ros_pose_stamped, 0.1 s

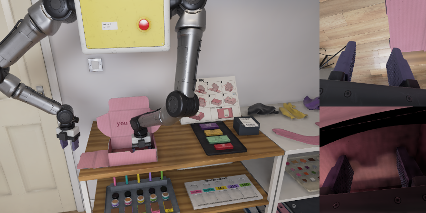R 149 -8 15, 0 0 -100, 11 -99 0, 69. L 112 340 95, 2 6 -100, -28 -96 -6, 50. Base. Camera -875 -98 677, 93 -1 -37, -2 -100 -3
right_pose: {position: {x: 0.1492, y: -0.0085, z: 0.0148}, orientation: {x: 0.999, y: 0.053, z: 0.000, w: 0.000}}
right_gripper: {position: 0.0690}
left_pose: {position: {x: 0.1123, y: 0.3404, z: 0.0950}, orientation: {x: -0.989, y: 0.142, z: -0.007, w: 0.031}}
left_gripper: {position: 0.0498}
base: {forward: 0.0000, left: 0.0000, turn_left: 0.000}

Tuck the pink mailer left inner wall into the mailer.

right_pose: {position: {x: 0.1492, y: -0.0087, z: 0.0082}, orientation: {x: 0.999, y: 0.054, z: 0.000, w: 0.000}}
right_gripper: {position: 0.0698}
left_pose: {position: {x: 0.1105, y: 0.3523, z: 0.0710}, orientation: {x: -0.998, y: 0.059, z: -0.006, w: 0.027}}
base: {forward: 0.0000, left: -0.0001, turn_left: 0.000}
